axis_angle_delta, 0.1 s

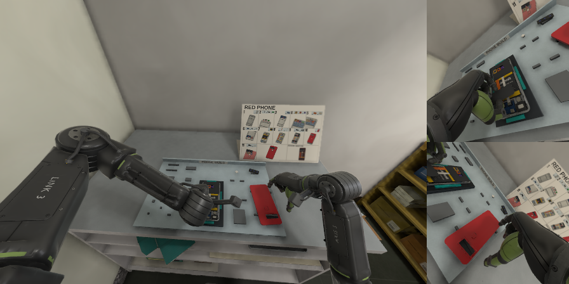R 425 -218 71, 1 1 -100, 90 43 1, 61, tips 15 -5 124, 15 98 125, 6 44 74, -10 40 66, -22 39 59. L 384 62 41, 1 1 -100, -99 -17 -1, 12, tips 17 -27 107, 17 -65 108, 6 -44 68, -10 -42 60, -22 -40 55. Base. Camera 108 5 559, 79 6 -61, 7 -100 0

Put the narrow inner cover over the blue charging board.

right position: 0.0 0.0 0.0; gripper: 6.1; thumb: 0.0 0.1 0.0; index: 0.0 0.1 0.0; middle: 0.0 0.0 0.0; ring: 0.0 0.1 -0.1; little: 0.1 0.0 0.0
left position: -2.2 -1.0 -0.4; rotation: 0.00 0.06 -1.00 4.7; gripper: 0.9; thumb: 0.0 -0.2 -0.1; index: 0.0 0.3 -0.1; middle: 0.0 0.0 0.0; little: 0.0 0.0 0.0
base: 0.0 0.0 0.0
